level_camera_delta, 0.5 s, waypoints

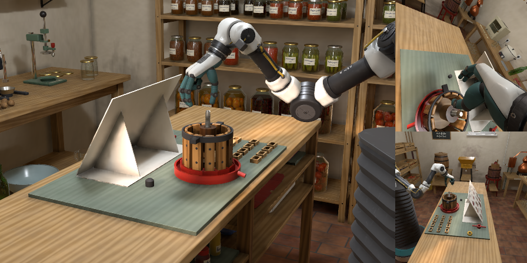R 10 375 1545, 0 100 0, -93 0 -36, 56, tips 15 11 125, 24 82 125, 7 83 125, -10 41 66, -21 39 60. Base. Camera 639, 0 29 96, 100 0 0

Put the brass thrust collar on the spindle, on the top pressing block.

R500500500500500500501t500500500i500500500m500500500r500500500l500500499 B459428548
